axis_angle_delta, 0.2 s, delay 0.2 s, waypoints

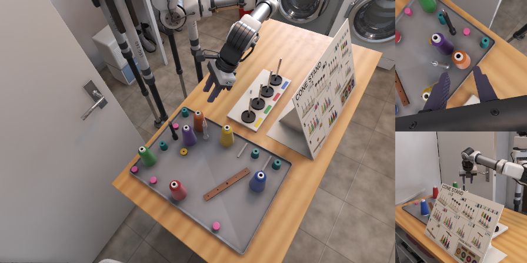R 599 -110 197, -17 -44 -88, -93 36 0, 39. Base. Camera 1020 -397 820, -45 23 -86, 60 79 -11

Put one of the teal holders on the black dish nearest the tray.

position: -7.5 -4.2 -5.1; rotation: 0.10 -0.06 -0.99 26.3
base: 0.0 0.0 0.0
